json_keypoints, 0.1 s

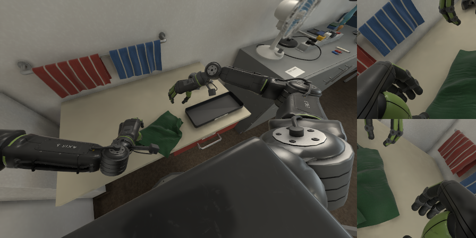R 461 -211 869, 10 24 -96, 35 90 26, 42, tips 15 18 124, 21 75 125, 4 75 125, -12 76 121, -27 78 109. L 379 16 865, 29 -12 -95, -89 33 -32, 29, tips 15 -25 124, 21 -69 125, 4 -69 125, -13 -69 121, -28 -71 110. Base. Head -26 57. Camera 87 -31 1348, 48 -23 -84, -44 -90 0
{"right": {"points": [449.1, -240.5, 985.1, 450.5, -239.2, 861.2, 471.8, -183.4, 877.5], "thumb": [15.1, 18.3, 124.3], "index": [21.0, 75.4, 125.3], "middle": [4.2, 75.1, 125.1], "ring": [-12.3, 76.1, 121.3], "little": [-27.1, 77.8, 109.4]}, "left": {"points": [343.6, 30.3, 979.2, 357.0, 24.5, 857.6, 400.7, 8.3, 873.1], "thumb": [14.8, -24.9, 124.2], "index": [21.2, -68.9, 125.3], "middle": [4.3, -69.1, 125.0], "ring": [-12.7, -69.5, 121.5], "little": [-27.7, -71.2, 109.5]}, "base": [0.0, 0.0, 0.000], "head": [-0.450, 1.001]}

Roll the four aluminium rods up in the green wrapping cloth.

{"right": {"points": [450.6, -239.9, 984.5, 451.9, -238.6, 860.6, 473.2, -183.1, 876.8], "thumb": [15.3, 18.3, 124.2], "index": [21.0, 75.5, 125.3], "middle": [3.9, 75.7, 124.6]}, "left": {"points": [345.2, 30.9, 978.7, 358.4, 25.2, 857.1, 402.3, 8.9, 872.6], "thumb": [14.8, -24.6, 124.3], "index": [21.1, -69.1, 125.3], "middle": [4.2, -69.6, 124.4], "little": [-27.7, -71.1, 109.5]}, "base": [-21.4, -4.6, 0.000]}
